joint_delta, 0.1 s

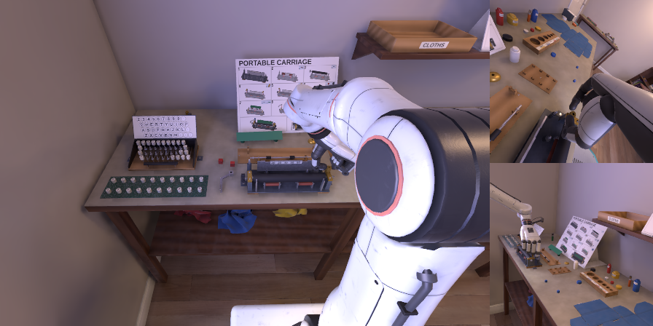R joints 0 7 112 -63 79 86, 542 -135 69, 0 0 -100, 0 -100 0, 6, tips 24 45 155, 26 82 157, 9 64 89, -14 61 80, -31 59 72. Torso joints 409. Base. Camera 22 155 628, 71 -2 -71, -2 -100 0

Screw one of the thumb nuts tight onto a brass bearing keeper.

R513509484501497486503t500499499i500503499m500500500r500500500l501499500 B500500500
